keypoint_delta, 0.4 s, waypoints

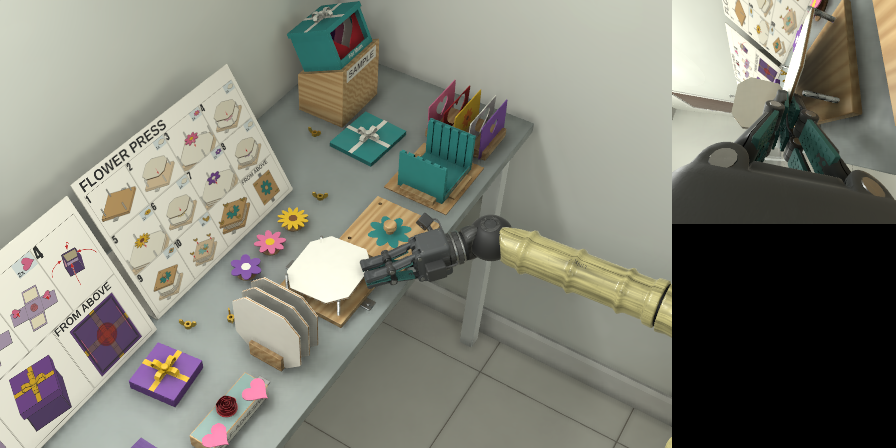R 66 1283 1116, -96 16 -23, 16 99 2, 3. Base. Camera 2143, 0 72 69, 100 0 0

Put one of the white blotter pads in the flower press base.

R500519499500505501499496501 B500500500
